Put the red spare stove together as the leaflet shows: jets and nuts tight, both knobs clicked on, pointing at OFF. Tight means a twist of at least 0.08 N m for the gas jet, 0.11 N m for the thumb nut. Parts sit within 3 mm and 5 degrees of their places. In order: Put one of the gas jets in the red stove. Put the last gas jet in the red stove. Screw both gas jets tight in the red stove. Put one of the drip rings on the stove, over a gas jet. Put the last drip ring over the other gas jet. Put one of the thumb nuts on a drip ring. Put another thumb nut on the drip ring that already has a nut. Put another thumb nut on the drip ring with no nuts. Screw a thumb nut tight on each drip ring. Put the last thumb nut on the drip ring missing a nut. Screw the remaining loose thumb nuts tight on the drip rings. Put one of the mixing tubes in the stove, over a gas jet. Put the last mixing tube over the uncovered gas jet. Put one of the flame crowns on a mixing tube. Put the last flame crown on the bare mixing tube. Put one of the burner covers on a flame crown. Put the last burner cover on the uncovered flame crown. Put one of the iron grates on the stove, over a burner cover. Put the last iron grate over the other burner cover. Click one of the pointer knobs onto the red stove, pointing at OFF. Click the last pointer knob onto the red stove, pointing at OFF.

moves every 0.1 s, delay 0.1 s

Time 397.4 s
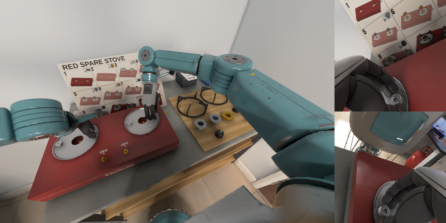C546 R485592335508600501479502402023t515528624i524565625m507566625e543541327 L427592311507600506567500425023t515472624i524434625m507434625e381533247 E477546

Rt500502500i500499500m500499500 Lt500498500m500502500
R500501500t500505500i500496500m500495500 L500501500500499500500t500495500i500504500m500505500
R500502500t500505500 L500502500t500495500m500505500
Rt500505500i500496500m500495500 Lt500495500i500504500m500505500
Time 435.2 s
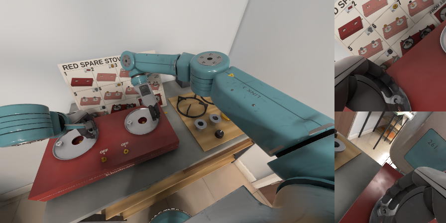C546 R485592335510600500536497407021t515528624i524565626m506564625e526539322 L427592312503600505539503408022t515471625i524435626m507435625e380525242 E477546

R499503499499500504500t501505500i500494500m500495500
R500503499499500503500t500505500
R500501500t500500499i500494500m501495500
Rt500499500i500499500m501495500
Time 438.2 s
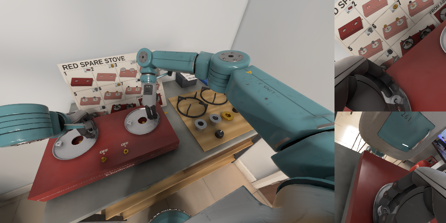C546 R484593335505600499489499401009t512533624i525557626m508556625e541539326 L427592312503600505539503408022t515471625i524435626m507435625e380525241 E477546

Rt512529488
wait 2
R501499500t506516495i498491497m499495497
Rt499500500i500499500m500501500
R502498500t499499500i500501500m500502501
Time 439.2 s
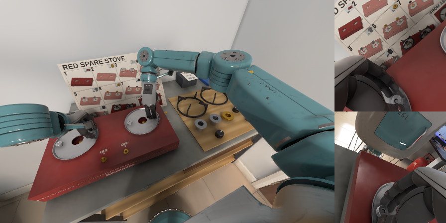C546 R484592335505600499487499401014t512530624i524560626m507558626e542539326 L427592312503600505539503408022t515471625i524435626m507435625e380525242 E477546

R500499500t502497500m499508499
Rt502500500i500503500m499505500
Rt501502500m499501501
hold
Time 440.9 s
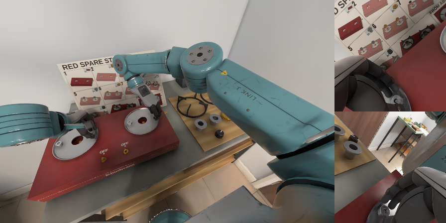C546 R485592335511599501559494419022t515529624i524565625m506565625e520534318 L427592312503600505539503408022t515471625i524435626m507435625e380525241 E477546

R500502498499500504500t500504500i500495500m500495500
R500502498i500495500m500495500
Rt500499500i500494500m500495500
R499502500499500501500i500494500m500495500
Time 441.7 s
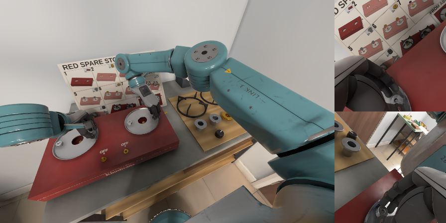C546 R484592335507600499557495418014t515528624i525558627m506556626e523533320 L427592312503600505539503408022t515471625i524435626m507435625e380525242 E477546

R499503501500508501500t502519495i497489496m499493495
R500502502500508501500t503528490i496484494m499488492
R500502501501509500500t504529488i496483492m499488492
R500502501501509500500i496481492m499487493
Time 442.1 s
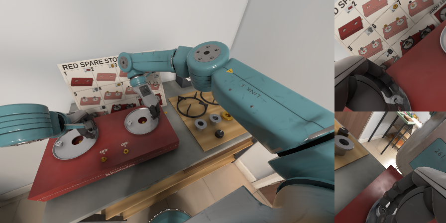C546 R484592335506600499548496412009t513532624i524557626m506554625e524534321 L427592312503600505539503408022t515471625i524435626m507435625e380525242 E477546

R500502502501509501500t508527489i495481492e505497502
R501501502500509501500
R502501502501508500500i492481492m498490495
hold
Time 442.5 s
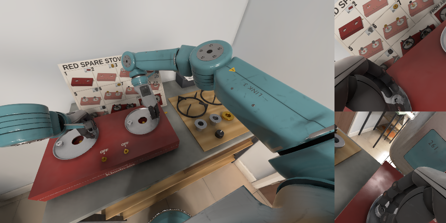C546 R484592335505600499536497407005t511534623i525557626m507551624e527533322 L427592312503600505539503408022t515471625i524435626m507435625e380525242 E477546

R501501502501502500500t511526490i496479491m499491495
hold
Rt511524491
hold
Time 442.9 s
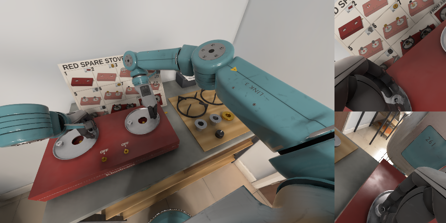C546 R484592335505600499533497405002t511535623i516558626m505546621e528533322 L427592312503600505539503408022t515471625i524435626m507435625e380525242 E477546

Rt505512496i503485495m500498499
R503499502t500501500i500501500m500500501
Rt500499500m500501500
R503498502t500499500i498501500m500502500
Rt501499500i499501500m500503500
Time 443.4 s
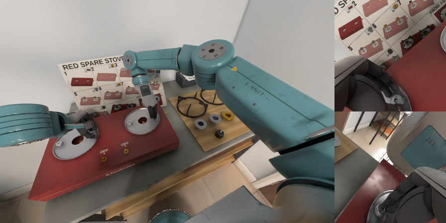C546 R484592335505600499533497405005t511534623i517560627m505546621e528533322 L427592312503600505539503408022t515471625i524435626m507435625e380525242 E477546

R503497501t501498500i499502500m500505501
Rt503493500i501507499m501517503
Rt504492501i505506499m501521505
Rt503496501i504502499m502522505
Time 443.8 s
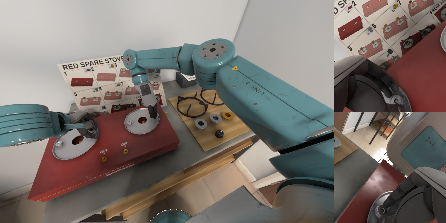C546 R484591335505600499532498405011t512531623i517563627m505550620e528533322 L427592312503600505539503408022t515471625i524435626m507435625e380525241 E477546

Rt502501501i504499499m501510503
Ri503498499m500499500
R499499500t500501500i503501500m500497500 L500499500t500501500i500499500
R500494500 L500495500
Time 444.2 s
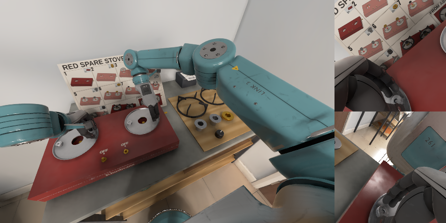C546 R484591335506600499532498405025t515527624i522565625m507569625e528533322 L427592312503600505539503408022t515471625i524435626m507435625e380525242 E477546

R501489500500501500500 L501490500
R508487499500504500500 L508487503500497500500
R516488498500508500500 L518486507499494500500e515487519
R524492499500512501500 L529489513499491500500e526486532
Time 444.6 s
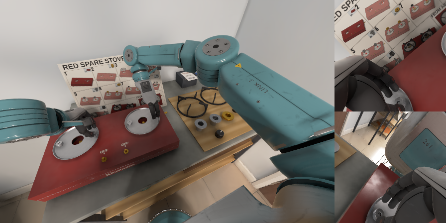C546 R485588335506600499530498405024t515527624i524567626m507567625e530530322 L428588312503600505541503409023t515472625i524434626m507435625e381523242 E477546

R530495499500515501500 L537492516499488501500e536488541
R534498498500517501500 L543495518499486501500e544492545
R536500497500519501500e554492503 L547497519499485501500e551497543
R537501496499520502500e554494499 L549499520499485500500e555498542
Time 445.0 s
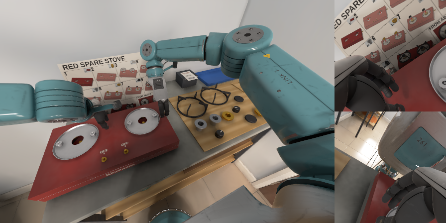C546 R497585334504600499510499401024t515527624i524567626m507567625e548526326 L442585318502600504555502417023t515472625i524434626m507435625e395518258 E477546

R537502497500519502500e552496496 L549499520499484500500
R537503497500519501500e551498492 L548499520499484501500
R537505497500519501500 L547500520499485501500e558515526
R537505497500519501500 L548501521499485500500e557529523
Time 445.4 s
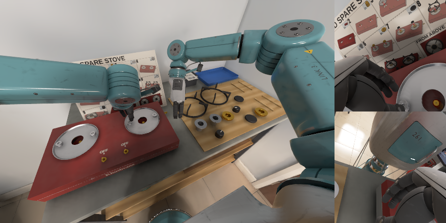C546 R512586333502600499482499402024t515527624i524567626m507567625e571524324 L463584326501600502573501432023t515472625i524434626m507435625e419518273 E477546

R537507497500519500500 L546502520499485500500e558531517
R537508497500519500500e549514479 L538502516499488500500
R535509496501518501500e545517478 L527500511500491500500
R529510497501515501500e537516479 L514500506501495500500
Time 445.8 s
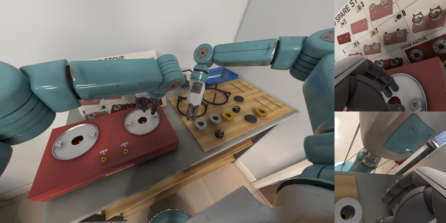C546 R528589331500600499455499411024t515527624i524567626m507567625e592527316 L481584334500600499585500448023t515472625i524434626m507435625e443529280 E477546

R521509498500511500500e523509485
R511506499500506499500
hold
L500500500
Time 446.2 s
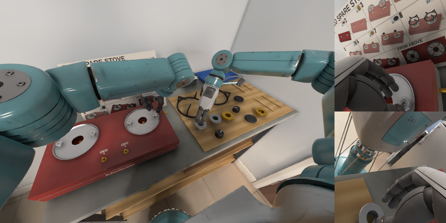C546 R537593330500600500441500419024t515527624i524567626m507567625e603532310 L485585336500600500588500452023t515472625i524434626m507435625e449530280 E477546

R500500501500500500500
hold
L500505500
L499515499e496515502
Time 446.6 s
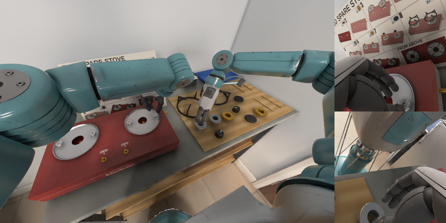C546 R537593331500600500440500420024t515527624i524567626m507567625e603532310 L485585336500600500588500452023t515472625i524434626m507435625e449530280 E477546

L499517498e496519503
L499510499
hold
hold
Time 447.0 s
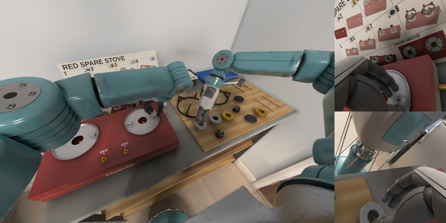C546 R537592330500600500441500420024t515527624i524567626m507567625e603532310 L485590335500600500588500452023t515472625i524434626m507435625e448535281 E477546

hold
L499502500503500497500t500499500i500501500
L498504500505500494500
L497505500504499495500
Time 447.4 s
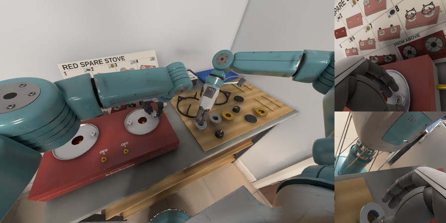C546 R537592330500600500441500420024t515527624i524567626m507567625e603532310 L485590335502600502588500452023t515472625i524434626m507435625e446535281 E477546

L499505500
L500504500500499499500
hold
hold
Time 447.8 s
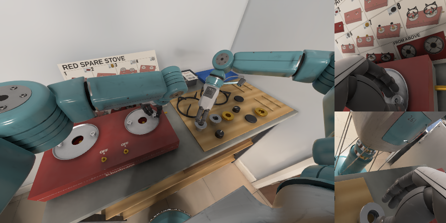C546 R537592330500600500441500420024t515527624i524567626m507567625e603532310 L484592336506600505588497453022t515472625i524435626m507435625e443536281 E477546

hold
hold
L501502501499500503500t500494499i500506499m500505500
L502503501498500504500
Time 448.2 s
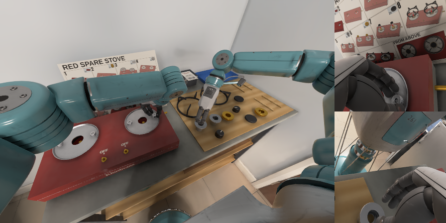C546 R537592330500600500441500420024t515527624i524567626m507567625e603532310 L484592336506600505588497453022t515472625i524435626m507435625e443536281 E477546

R500500500 L502503500499500503500t500499500i500506500m500505500
Li500504500m500505500
L499503500500500501500t501495499i500501500m500502499
Lt502484495i499505497m499506497
